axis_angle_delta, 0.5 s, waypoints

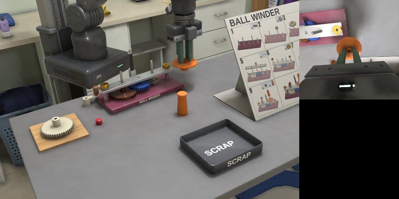R 578 -33 111, 0 0 -100, 32 95 -1, 21. Camera 1176 -895 543, -58 65 -48, 77 63 -7

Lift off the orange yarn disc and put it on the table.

position: 4.6 3.5 -6.1; rotation: 0.14 -0.86 -0.48 0.3; gripper: 0.0
